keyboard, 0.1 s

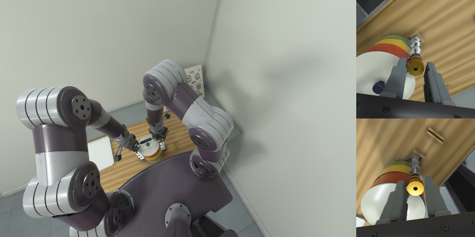R -105 692 295, 0 100 0, 93 0 -37, 30. L -256 691 225, 0 100 -1, -93 0 36, 30. Base. Camera 892, 0 85 53, 100 0 0

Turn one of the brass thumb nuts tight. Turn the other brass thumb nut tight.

R> e11 x13 L> e11 x13
